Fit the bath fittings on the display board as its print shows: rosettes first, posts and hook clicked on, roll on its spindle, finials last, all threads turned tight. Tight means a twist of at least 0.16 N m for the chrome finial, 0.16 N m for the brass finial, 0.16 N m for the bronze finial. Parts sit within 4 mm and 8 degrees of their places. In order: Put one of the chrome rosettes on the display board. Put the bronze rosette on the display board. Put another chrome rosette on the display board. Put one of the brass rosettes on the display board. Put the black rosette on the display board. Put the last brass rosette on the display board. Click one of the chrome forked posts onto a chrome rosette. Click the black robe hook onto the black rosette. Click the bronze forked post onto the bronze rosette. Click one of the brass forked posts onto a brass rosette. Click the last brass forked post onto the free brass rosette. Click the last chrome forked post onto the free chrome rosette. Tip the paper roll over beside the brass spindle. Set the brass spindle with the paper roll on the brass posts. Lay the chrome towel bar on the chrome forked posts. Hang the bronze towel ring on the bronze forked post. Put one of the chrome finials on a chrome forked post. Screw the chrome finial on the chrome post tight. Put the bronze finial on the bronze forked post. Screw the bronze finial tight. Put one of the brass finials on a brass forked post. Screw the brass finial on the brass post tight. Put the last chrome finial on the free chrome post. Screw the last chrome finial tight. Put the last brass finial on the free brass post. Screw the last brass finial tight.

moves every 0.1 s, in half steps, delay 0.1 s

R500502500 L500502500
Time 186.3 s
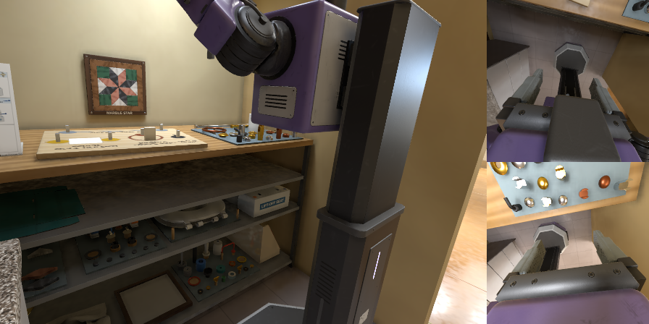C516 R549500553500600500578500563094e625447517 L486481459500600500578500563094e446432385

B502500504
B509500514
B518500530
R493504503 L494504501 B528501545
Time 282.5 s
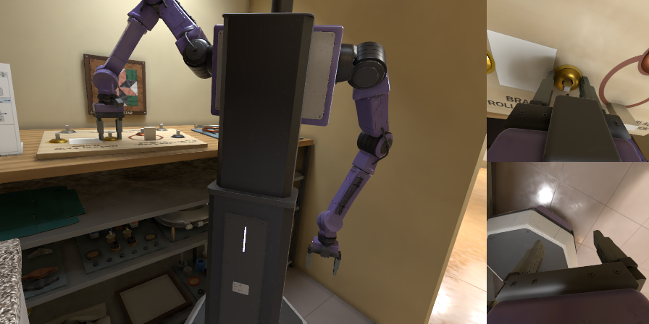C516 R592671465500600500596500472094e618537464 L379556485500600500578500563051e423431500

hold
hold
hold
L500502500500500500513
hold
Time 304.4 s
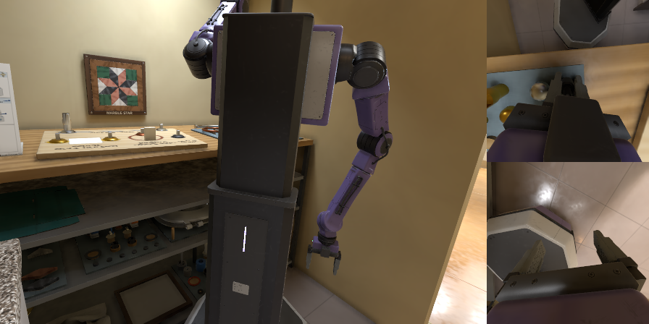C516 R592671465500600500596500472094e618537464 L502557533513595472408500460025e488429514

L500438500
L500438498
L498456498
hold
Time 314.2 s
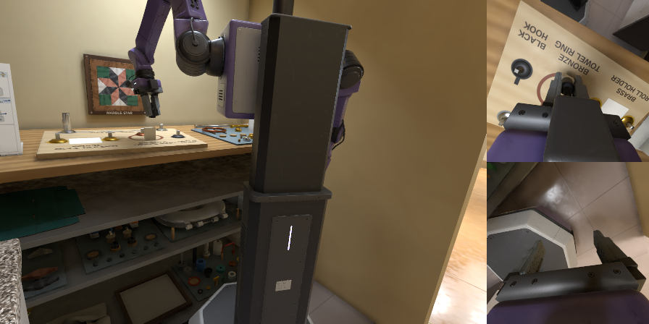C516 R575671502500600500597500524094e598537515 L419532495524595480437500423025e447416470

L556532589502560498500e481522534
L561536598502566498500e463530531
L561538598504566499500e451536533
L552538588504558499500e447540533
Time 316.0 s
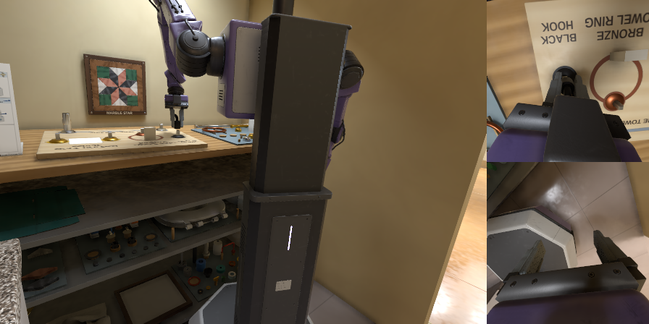C516 R575671502500600500597500524094e598537515 L434545520511595472405502468025e433429482

L504516501
L502516500
L500516500
L500516500
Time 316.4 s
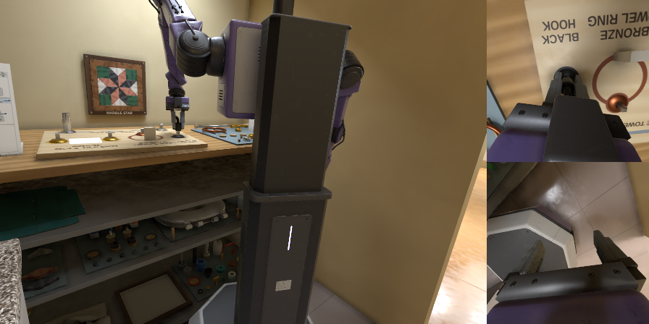C516 R575671502500600500597500524094e598537515 L435547520511595472405502468025e433430483

L500518500
L500518500
L500518500
L500516500
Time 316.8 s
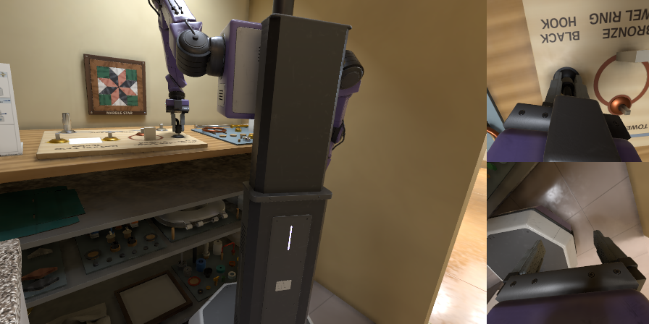C516 R575671502500600500597500524094e598537515 L435550520511595472405502468025e433431484

L500516500
L500516500
L500518500
L500520500
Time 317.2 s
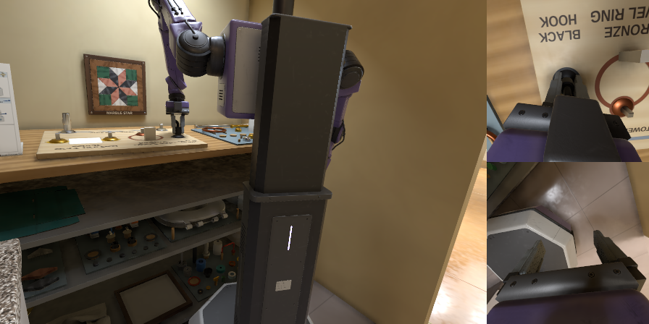C516 R575671502500600500597500524094e598537515 L435551520511595472405502468025e433432485

L500524500
L500530500
L500532500
L497504504500500500500
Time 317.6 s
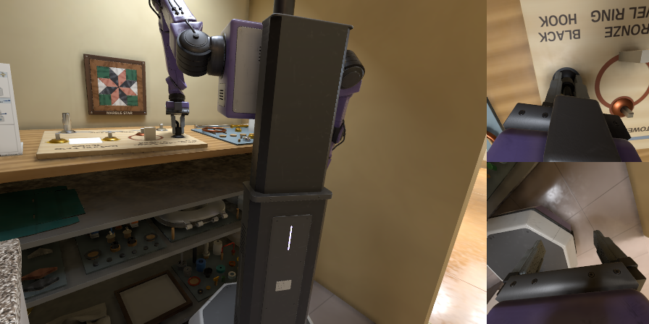C516 R575671502500600500597500524094e598537515 L435552520510596472405501468025e432432486

L500504502
hold
hold
hold
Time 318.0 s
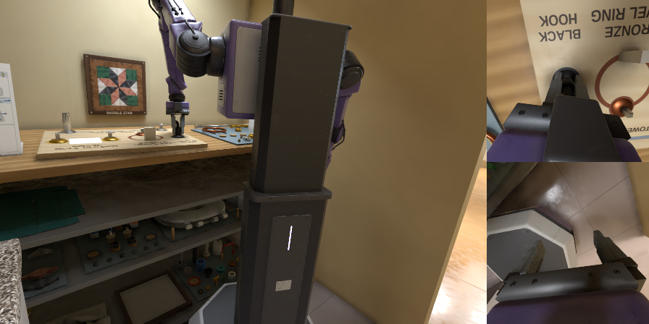C516 R575671502500600500597500524094e598537515 L435552520510596473405501468025e433432485

hold
L500502500
L502500498
L502496498
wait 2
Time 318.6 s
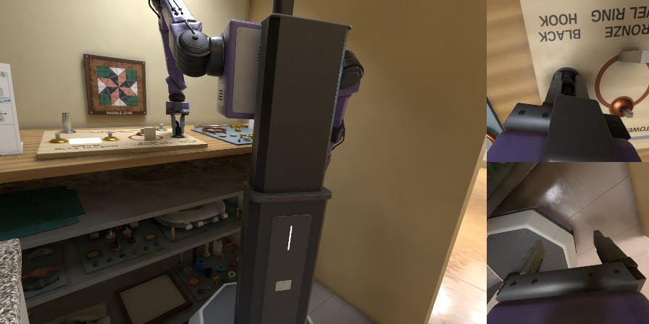C516 R575671502500600500597500524094e598537515 L435552520510596473405501467025e433432485

hold
L502500498500500500500
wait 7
L500500498500500500513
hold
hold
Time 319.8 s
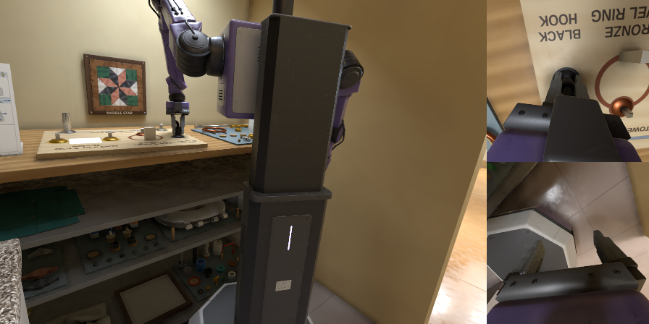C516 R575671502500600500597500524094e598537515 L435552520510596473405501467038e433432485

L500502500
hold
L500484500498500498500
L500454498
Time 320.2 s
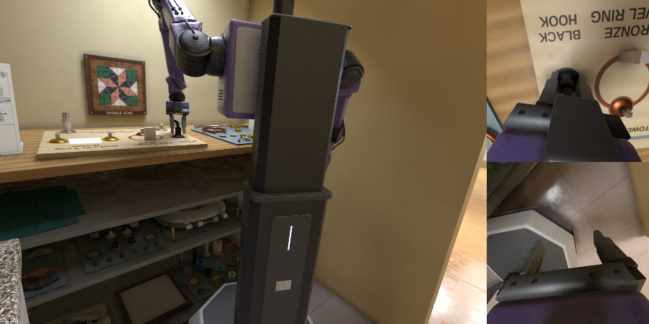C516 R575671502500600500597500524094e598537515 L435552520510596473405501467038e433432485

L502420500
L503394505
L515392522
L530408547
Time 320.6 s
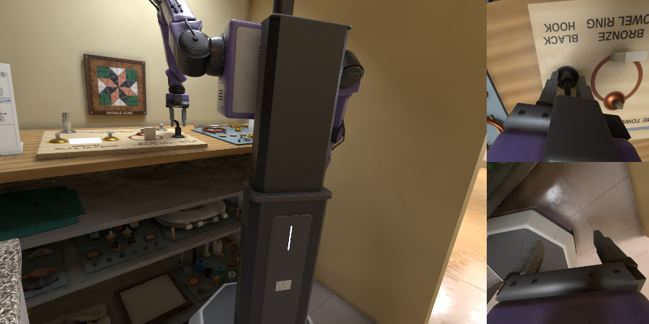C516 R575671502500600500597500524094e598537515 L435541520511595472405501467038e433427479

L546438573e539494522
L561468596
L569490607
L571504609
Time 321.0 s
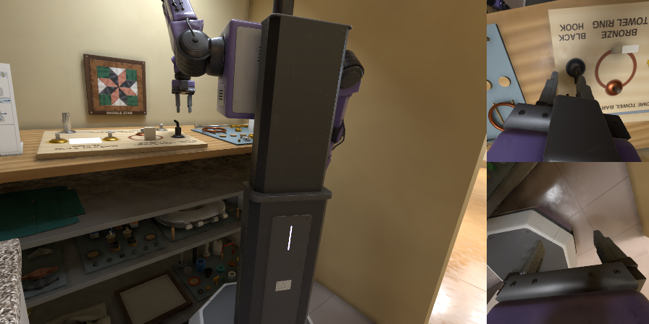C516 R575671502500600500597500524094e598537515 L442529532511595472405501467038e440425482

L559514592
L541526565
L525528536
hold
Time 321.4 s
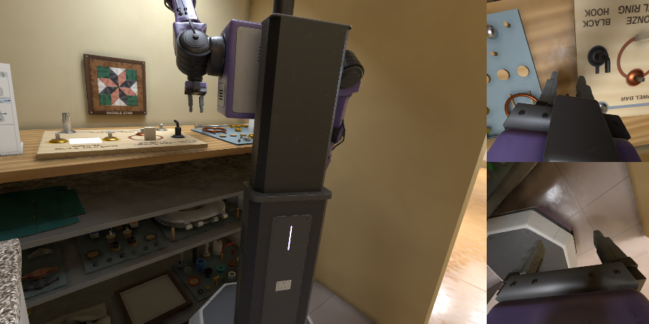C516 R575671502500600500597500524094e598537515 L450530545511595472405501468038e444431491

L503510507
hold
hold
hold
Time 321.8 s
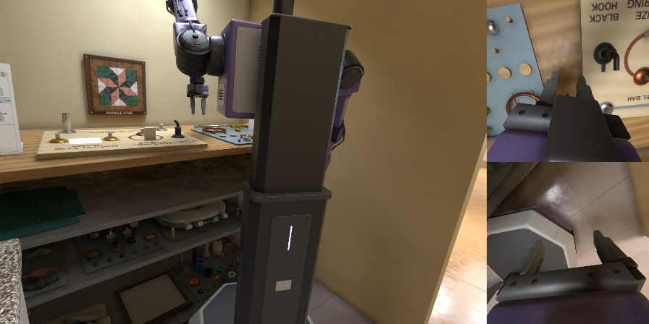C516 R575671502500600500597500524094e598537515 L452532547511595472405501467038e445433493

B500500496
B500500487
B500500474
L504502501 B500500461
B500500449
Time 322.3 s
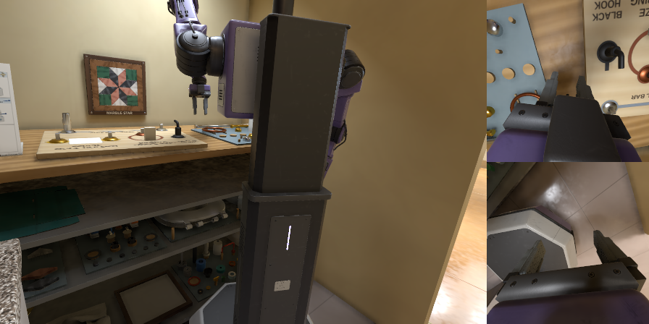C516 R577671501500600500598500521094e600537512 L455532549510595472404502471038e446433495

L504502501500502500500 B500500439
R502502498 L504502501 B500500431
L502502500 B500500425
B500500421
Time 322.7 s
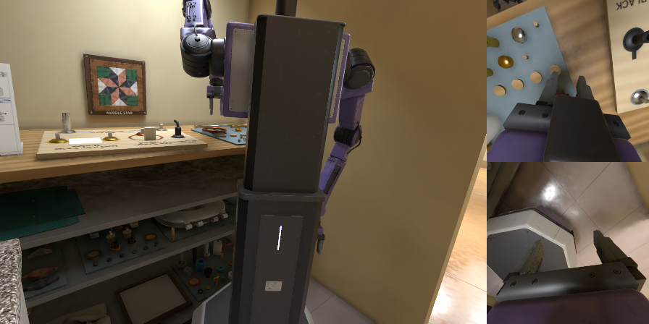C516 R588671490500600500600500502094e615537495 L478532561505595470401502490038e461433512

B500500419
B500500420
B500500422
B500500427
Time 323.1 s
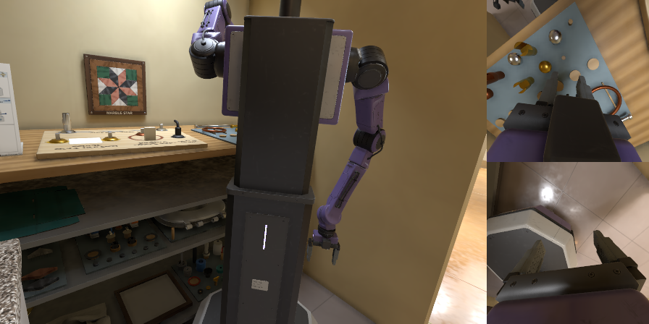C516 R598671475500600500598500479094e625537474 L507532570498595470401502513038e479433526

B500500434
B500500444
B500500454
B500500466
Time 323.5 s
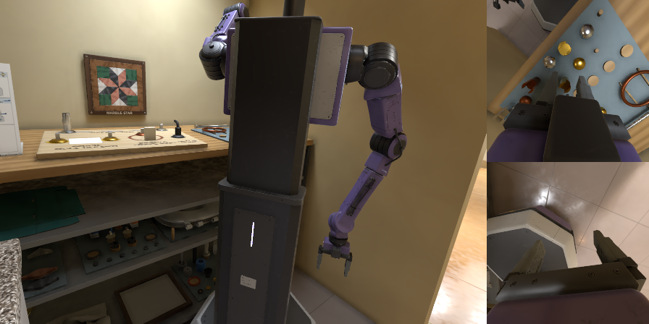C516 R603671462500600500592500462094e630537457 L531532571492595471405502531038e494433533

R500502502 B500500479
L496502501 B500500491
hold
hold
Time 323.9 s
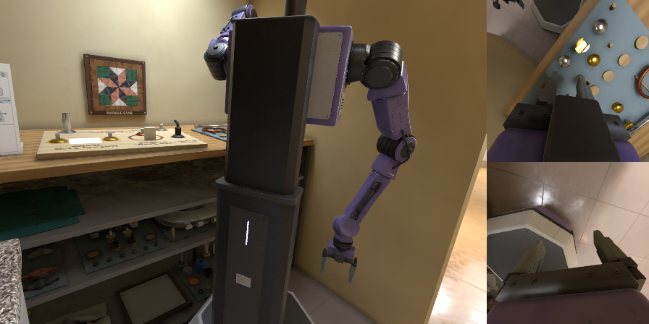C516 R605671458500600500590500457094e630537453 L538532571491595471407501536038e498433534

L498502500
hold
hold
L504502501500484500506
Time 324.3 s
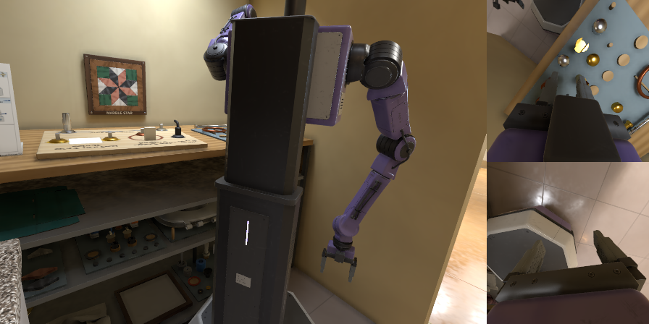C516 R605671458500600500590500457094e630537453 L538532571491595471407502536038e498433534

L508502501502468502500
L514504504502448502500
L518504505503436505500
L518504505503428505500
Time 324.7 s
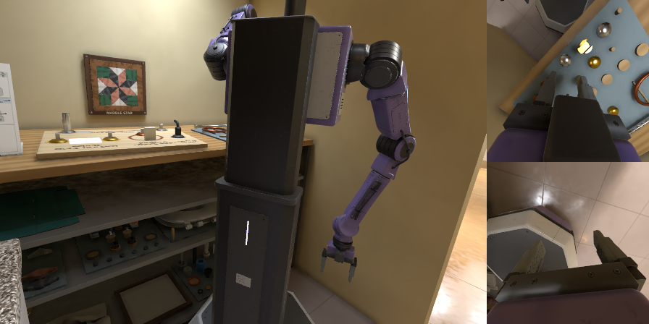C516 R605671458500600500590500457094e630537453 L539532571494595471403501523044e498433534

L520504505503426505500
L520504505503426505500
L520504505503426505500e515488482
L519502507504426503500e517486480
